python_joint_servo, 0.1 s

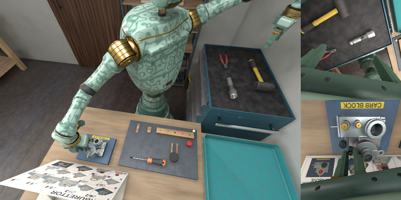R joints -29 32 60 104 97 -134 -129, 134 -616 108, 0 0 -100, 62 78 0, 13. L joints 138 54 -114 87 161 -130 77, 458 361 476, 0 0 -100, 0 -100 0, 110. Torso joints 393. Base. Camera 554 -514 867, -45 39 -80, 66 75 0
right.servo_j([-0.510, 0.560, 1.046, 1.821, 1.689, -2.343, -2.248])
right.gripper.move(0.013)
left.servo_j([2.416, 0.946, -1.996, 1.523, 2.806, -2.265, 1.352])
left.gripper.move(0.110)
torso.move(0.393)
base.move(0.000, 0.000, 0.000)

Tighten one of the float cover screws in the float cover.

right.servo_j([-0.510, 0.560, 1.046, 1.821, 1.688, -2.343, -2.260])
